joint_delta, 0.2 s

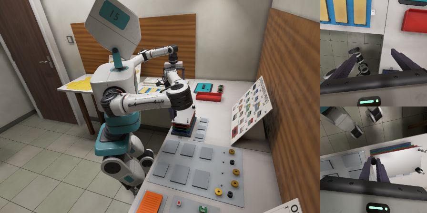R joints 103 27 -94 120 -79 86 -42, 337 -65 937, 0 0 -100, 72 69 0, 18. L joints 94 65 -79 111 97 -103 -55, 410 310 980, 0 0 -100, 97 -22 0, 122. Torso joints 326. Base. Camera 226 -939 1516, 4 86 -50, 99 -10 -9

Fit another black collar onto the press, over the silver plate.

R494500495502491495501490 B500500500
